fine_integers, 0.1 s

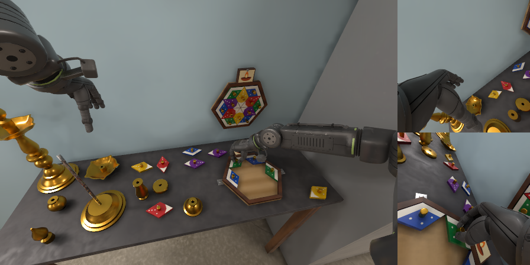R 529 -281 32, 0 0 -100, 73 68 0, 7, tips 13 29 105, 20 47 105, 5 49 105, -8 34 51, -18 34 46. L 502 140 343, -1 0 -100, -100 0 1, 81, tips 13 10 103, 18 -89 104, 3 -90 105, -11 -90 102, -24 -88 86. Base. Camera 142 -26 553, 74 -18 -65, -23 -97 0
52950,-28089,3185,12498,28814,-27,704,1262,2864,10482,1994,4740,10528,514,4916,10534,-825,3433,5136,-1782,3364,4625,50225,13986,34269,22182,-22201,-137,8060,1264,1035,10330,1774,-8906,10425,335,-8956,10524,-1055,-9010,10210,-2367,-8789,8573,0,0,0

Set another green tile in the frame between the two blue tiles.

52939,-28079,3098,12492,28807,-25,1118,1260,2638,10477,2056,5010,10512,513,5194,10528,-834,3448,5127,-1759,3364,4756,50230,13981,34264,22181,-22200,-140,8060,1264,1035,10330,1774,-8906,10425,335,-8956,10524,-1055,-9010,10210,-2367,-8789,8573,14,1,1
